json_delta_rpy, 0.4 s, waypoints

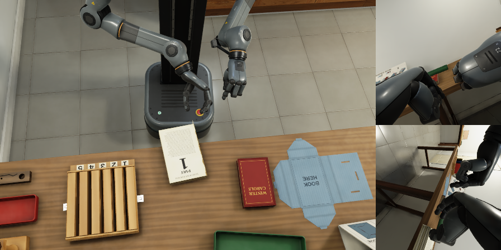R 459 29 911, 83 -15 -54, 18 98 0, 36, tips 17 20 124, 26 73 124, 6 73 124, -15 74 121. L 417 145 929, 49 -23 -84, -87 -13 -48, 0, tips 24 -44 80, 23 -47 124, 6 -44 75, -13 -40 67. Base. Camera 1006 -71 1975, -41 6 -91, 3 100 5

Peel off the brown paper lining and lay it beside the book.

{"right": {"position": {"x": 29.1, "y": 1.4, "z": -32.1}, "rotation": {"roll": 0.0, "pitch": 0.8, "yaw": -0.6}, "thumb": {"thumb_x": -0.1, "thumb_y": 0.8, "thumb_z": 0.0}, "index": {"index_x": 0.0, "index_y": -0.3, "index_z": 0.1}, "middle": {"middle_x": 0.0, "middle_y": -0.3, "middle_z": 0.0}, "ring": {"ring_x": -0.1, "ring_y": -1.6, "ring_z": 0.0}}, "left": {"position": {"x": 0.2, "y": 0.0, "z": -0.1}, "thumb": {"thumb_x": -0.6, "thumb_y": 0.0, "thumb_z": 0.4}, "index": {"index_x": -0.1, "index_y": 0.8, "index_z": -0.2}, "middle": {"middle_x": 0.0, "middle_y": 0.3, "middle_z": 0.1}, "ring": {"ring_x": 0.0, "ring_y": 0.4, "ring_z": 0.2}}}
